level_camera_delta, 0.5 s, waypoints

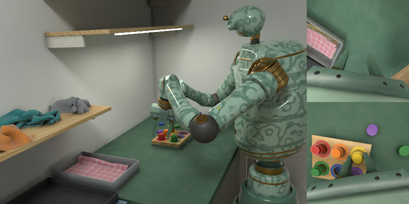R 71 516 1553, -24 97 2, 10 1 99, 33. L 8 429 1180, -21 98 2, 97 21 -12, 51. Base. Camera 579, -1 24 97, 100 5 0

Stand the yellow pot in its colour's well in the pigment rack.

R499505500500500500494 L500500500 B500500500
